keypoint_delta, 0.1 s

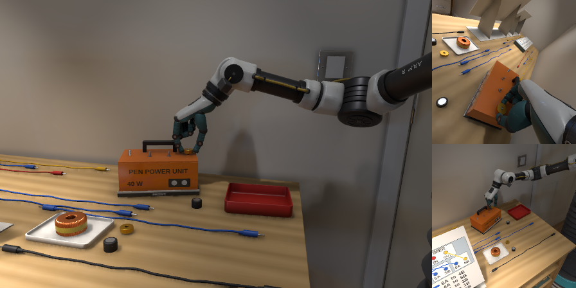R -65 210 821, 0 100 0, -100 0 0, 12, tips 14 29 124, 15 67 125, 7 45 63, -10 43 56, -22 42 51. Base. Camera 1138, 1 23 97, 100 -3 0

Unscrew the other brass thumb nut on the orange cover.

R500500500503501487498501512t500498500i500501500m500500500r500500500l500500500 B500500500
